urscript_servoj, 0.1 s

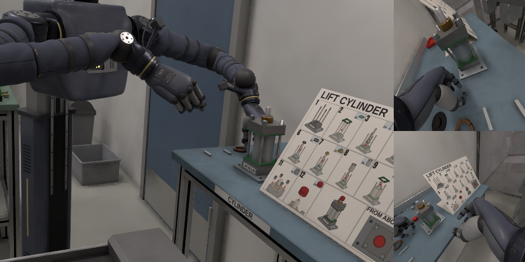R joints 76 55 -74 132 47 -59 110, 494 -64 205, 12 70 -71, 99 -17 0, 11, tips 15 28 124, 15 65 125, 6 43 74, -10 40 66, -21 39 60. L joints 56 67 -68 114 62 -50 33, 514 246 35, -4 -12 -99, -94 33 0, 11, tips 15 -28 124, 15 -65 125, 7 -44 74, -10 -40 66, -21 -39 59. Torso joints 678. Base. Camera 1055 -956 427, -51 82 -26, 84 54 9
servoj([1.3346, 0.9602, -1.2879, 2.3010, 0.8260, -1.0231, 1.9130]) # right
rq_move(225) # right
set_thumb([0.015, 0.028, 0.124]) # right
set_index([0.015, 0.065, 0.125]) # right
set_middle([0.006, 0.043, 0.074]) # right
set_ring([-0.010, 0.040, 0.066]) # right
set_little([-0.021, 0.039, 0.060]) # right
servoj([0.9816, 1.1701, -1.1926, 1.9863, 1.0782, -0.8806, 0.5719]) # left
rq_move(225) # left
set_thumb([0.015, -0.028, 0.124]) # left
set_index([0.015, -0.065, 0.125]) # left
set_middle([0.007, -0.044, 0.074]) # left
set_ring([-0.010, -0.040, 0.066]) # left
set_little([-0.021, -0.039, 0.059]) # left
set_torso([0.678])
set_base([0.000, 0.000, 0.0000])

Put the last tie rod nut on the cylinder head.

rq_move(224) # right
set_middle([0.007, 0.043, 0.073]) # right
set_little([-0.022, 0.039, 0.060]) # right
servoj([0.9745, 1.1662, -1.2008, 1.9625, 1.1132, -0.8518, 0.4985]) # left
rq_move(226) # left
set_index([0.015, -0.066, 0.125]) # left
set_middle([0.006, -0.044, 0.074]) # left
set_base([0.000, 0.000, 0.0001])
